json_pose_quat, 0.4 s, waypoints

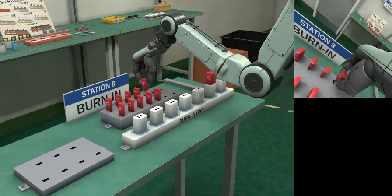R 666 -155 94, 0 0 -100, 95 -32 1, 7, tips 20 38 148, 21 75 149, 8 52 81, -13 49 72. Camera 119 976 540, 40 -84 -38, -91 -42 -3
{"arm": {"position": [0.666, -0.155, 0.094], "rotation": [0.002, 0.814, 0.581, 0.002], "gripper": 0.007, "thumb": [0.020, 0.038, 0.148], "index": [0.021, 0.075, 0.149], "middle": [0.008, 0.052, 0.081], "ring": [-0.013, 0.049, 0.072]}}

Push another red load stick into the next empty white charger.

{"arm": {"position": [0.629, -0.161, 0.152], "rotation": [0.001, 0.817, 0.577, -0.001], "gripper": 0.000, "thumb": [0.021, 0.053, 0.143], "index": [0.023, 0.062, 0.145], "middle": [0.009, 0.053, 0.077], "ring": [-0.013, 0.050, 0.068]}}
